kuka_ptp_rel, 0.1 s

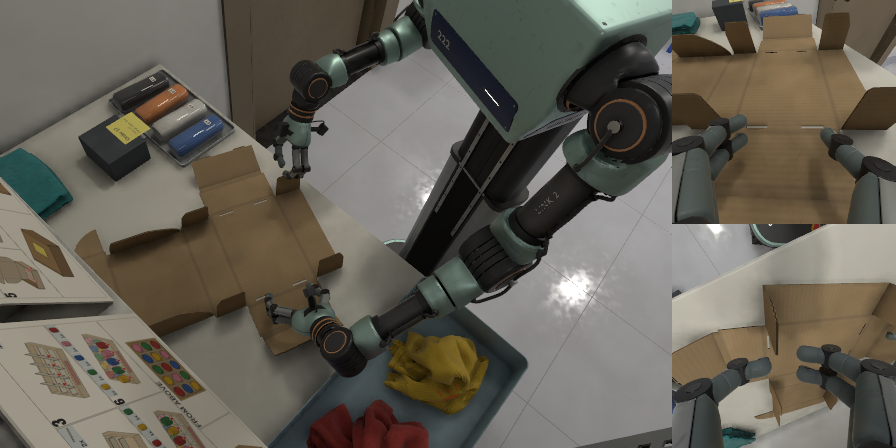R joints -30 12 114 25 -63 -92, 328 -222 106, 33 26 -91, -9 97 24, 24, tips 0 -21 129, 12 20 131, -12 20 131. L joints 9 1 55 59 -73 -27, 436 57 56, 5 -81 -58, -100 1 -10, 80, tips 0 49 145, 12 -48 146, -12 -48 147. Torso joints 920. Base. Camera 651 416 1080, -33 -40 -86, -88 45 12

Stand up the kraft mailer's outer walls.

R: PTP_REL {A1 0.14, A2 -0.40, A3 -1.46, A4 -0.08, A5 1.15, A6 -0.56}
L: PTP_REL {A1 1.23, A2 0.00, A3 -3.19, A4 0.66, A5 0.98, A6 -1.85}
L: GRIP(80.2)
